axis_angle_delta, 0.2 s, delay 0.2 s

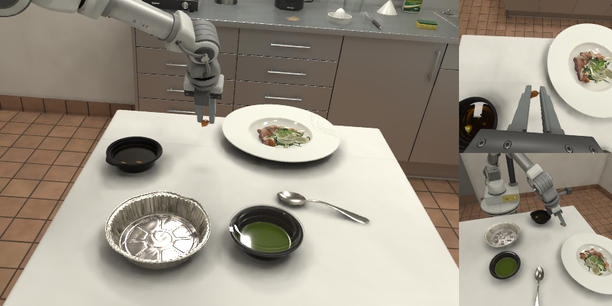R 569 347 95, 3 47 -88, 100 -7 0, 17. Camera 622 -560 555, 1 85 -52, 100 3 7

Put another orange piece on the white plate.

position: 3.4 2.3 -0.2; rotation: 0.27 -0.07 -0.96 17.9; gripper: 1.6
